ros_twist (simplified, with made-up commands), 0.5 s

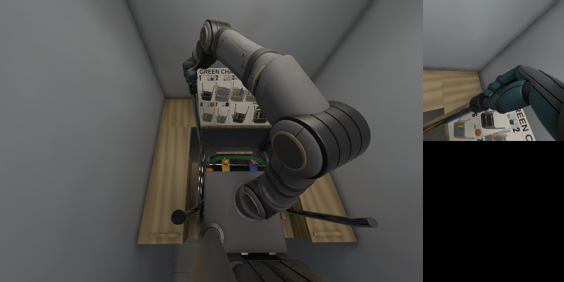R 453 231 462, -2 3 -100, 76 65 0, 1, tips 13 33 104, 20 47 105, 5 47 105. Base. Head 0 62. Camera 7 159 834, 47 0 -88, 0 -100 0

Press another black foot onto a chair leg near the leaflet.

twist: {linear: {x: 0.002, y: -0.001, z: 0.042}, angular: {x: 0.00, y: 0.00, z: 0.00}}
gripper: {position: 0.029}
thumb: {thumb_x: 0.001, thumb_y: -0.033, thumb_z: -0.002}
index: {index_x: 0.000, index_y: 0.025, index_z: 0.000}
middle: {middle_x: 0.000, middle_y: 0.025, middle_z: -0.001}
cmd_vel: {linear: {x: 0.000, y: 0.000}, angular: {z: 0.000}}
head: {pan: 0.00, tilt: 0.00}
